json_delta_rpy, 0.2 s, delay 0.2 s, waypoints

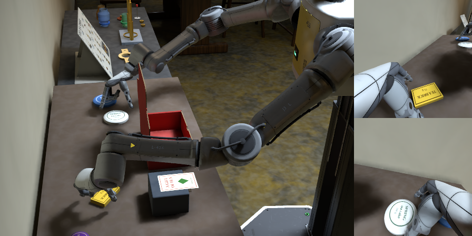R 779 -229 47, 0 41 -91, 100 -3 -1, 73, tips 9 -10 133, 17 111 135, 6 47 81, -11 44 72. L 783 306 51, -17 -37 -91, -91 42 0, 59, tips 10 1 134, 16 -101 137, 7 -47 80, -11 -43 71. Base. Camera 586 1376 948, -3 -86 -51, -100 3 1

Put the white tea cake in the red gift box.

{"right": {"position": {"x": -0.2, "y": 0.3, "z": 0.4}, "thumb": {"thumb_x": 0.0, "thumb_y": 0.2, "thumb_z": 0.1}, "index": {"index_x": -0.1, "index_y": 1.8, "index_z": 0.0}, "middle": {"middle_x": -0.1, "middle_y": -0.4, "middle_z": 0.4}, "ring": {"ring_x": 0.0, "ring_y": 0.0, "ring_z": -0.1}}, "left": {"position": {"x": 1.8, "y": 1.6, "z": -4.7}, "rotation": {"roll": 1.0, "pitch": 0.0, "yaw": 0.1}, "grip": 0.45, "thumb": {"thumb_x": 0.0, "thumb_y": -15.0, "thumb_z": 1.0}, "index": {"index_x": 0.0, "index_y": 8.0, "index_z": 1.0}, "middle": {"middle_x": 0.0, "middle_y": 0.0, "middle_z": -2.0}, "ring": {"ring_x": 0.0, "ring_y": 0.0, "ring_z": -2.0}}, "base": {"forward": 0.1, "left": 0.1, "turn_left": 0.0}}
